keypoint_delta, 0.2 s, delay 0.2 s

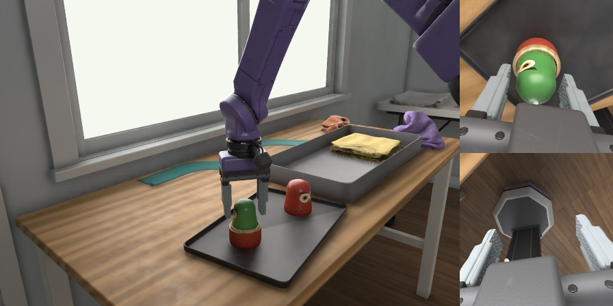R 560 127 790, 0 100 0, 94 0 34, 94. L 23 336 679, 0 100 0, 99 0 17, 62. Base. Camera 418, -1 30 95, 100 2 0

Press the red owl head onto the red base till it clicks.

L501470501500500499500500499
